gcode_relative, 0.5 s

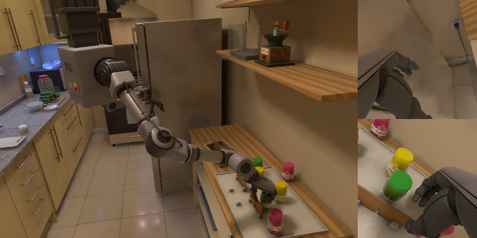R 394 -710 967, 0 0 -100, 87 -49 0, 33, tips 15 24 124, 23 72 125, 5 72 125, -11 40 66, -27 38 59. L 592 424 1005, 0 0 -100, -100 0 0, 96, tips 15 12 123, 26 -105 124, 5 -106 125, -16 -106 122, -40 -102 103. Base. Camera -356 -1192 1699, 54 75 -38, 79 -60 -6

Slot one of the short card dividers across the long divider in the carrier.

T1 G91 G1 X0.1 Y-0.5 Z-33.1 A0.0 B0.0 C0.0 S18.0
T1 M100 (thumb) 0.1 5.8 0.0
T1 M100 (index) -0.6 -5.1 0.0
T1 M100 (middle) 0.0 -6.8 0.0
